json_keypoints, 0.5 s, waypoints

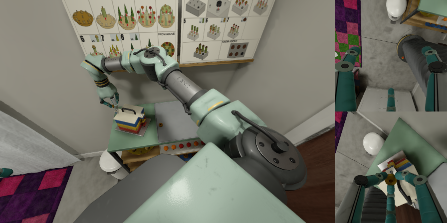R 640 -100 171, 3 -1 -100, -44 -90 0, 21, tips 0 -18 146, 16 9 145, -17 9 146. L 369 289 336, 0 0 -100, 19 -98 0, 142, tips 0 82 147, 71 -41 147, -71 -41 147. Base. Head -39 48. Camera 88 -48 632, 52 -42 -74, -63 -78 0
{"right": {"points": [635.9, -98.5, 291.1, 648.6, -81.4, 171.2, 630.6, -118.5, 171.2], "thumb": [0.0, -18.1, 145.8], "index": [16.2, 8.9, 145.4], "middle": [-17.0, 9.0, 145.7]}, "left": {"points": [369.4, 289.7, 455.7, 384.5, 209.6, 336.0, 353.9, 368.8, 335.4], "thumb": [0.0, 82.0, 146.6], "index": [71.1, -41.0, 146.5], "middle": [-71.1, -41.0, 146.5]}, "base": [0.0, 0.0, 0.000], "head": [-0.684, 0.837]}

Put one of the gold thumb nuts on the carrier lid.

{"right": {"points": [635.0, -100.6, 290.8, 644.5, -90.2, 170.8, 632.9, -114.0, 170.8], "thumb": [0.0, -11.6, 143.3], "index": [10.2, 3.9, 142.4], "middle": [-8.0, 3.0, 140.7]}, "left": {"points": [369.4, 289.4, 455.8, 384.5, 209.3, 336.1, 353.9, 368.5, 335.5]}, "base": [-0.1, 0.0, 0.000]}
